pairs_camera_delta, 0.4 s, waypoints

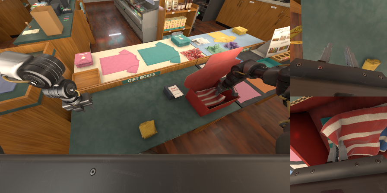R 581 -24 778, 10 47 88, -94 35 -7, 5. L -318 68 538, -5 47 88, 94 -27 20, 36. Base. Head 0 54. Camera 1499, 0 -58 -81

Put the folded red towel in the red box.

R: position x=+3 y=+2 z=+5 rotation rx=-0.7 ry=-1.5 rz=+1.1 grip=-2 | L: position x=+0 y=+0 z=+0 | head pan=-0.1 tilt=-0.1
